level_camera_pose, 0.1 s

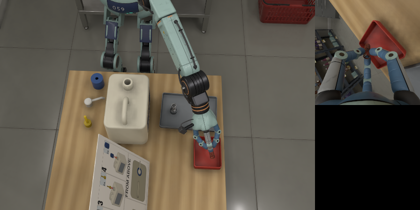R 181 1237 454, 25 77 -59, 0 61 79, 13, tips 0 -16 146, 11 7 146, -12 7 145. Camera 1310, 0 89 45, 100 1 0
R545809363525577441500561579013t500500500i500500500m500500500

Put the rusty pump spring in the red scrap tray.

R546814363526575440500563578000t500508496i491495496m509495495
